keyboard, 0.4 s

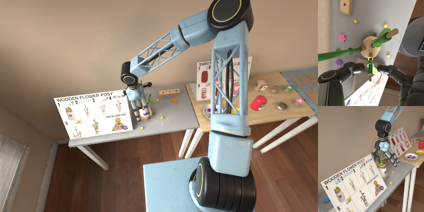R -130 789 587, 4 99 11, 32 9 -94, 30, tips 0 -28 158, 30 124 157, 0 25 160, -30 124 157. Base. Camera 981, 0 82 58, 100 0 0

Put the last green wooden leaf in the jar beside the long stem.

> a17 r53 w1 k4 e10 j6
